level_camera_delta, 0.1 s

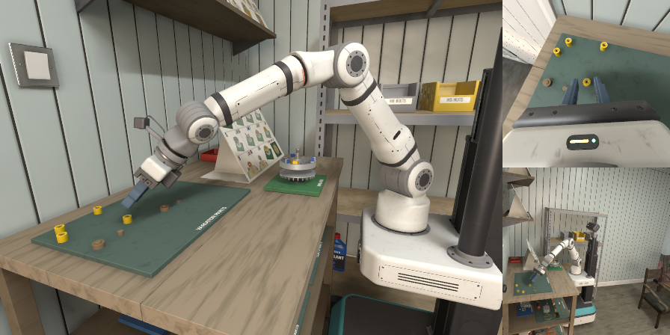R -266 211 545, -69 72 -1, 0 1 100, 30. Base. Camera 1117, -1 26 97, 100 2 0

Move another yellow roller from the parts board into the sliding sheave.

R490516495501499502500
